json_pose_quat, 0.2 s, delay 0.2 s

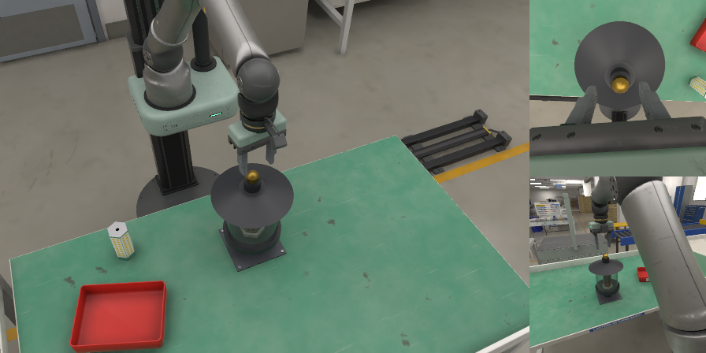R 612 53 325, 0 0 -100, 14 -99 0, 56. Camera 1243 -228 1087, -59 28 -76, 41 91 2
{"arm": {"position": [0.612, 0.053, 0.325], "rotation": [0.001, 0.998, 0.068, 0.000], "gripper": 0.056}}

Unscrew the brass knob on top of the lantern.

{"arm": {"position": [0.602, 0.049, 0.298], "rotation": [0.001, 0.998, 0.070, 0.000], "gripper": 0.051}}
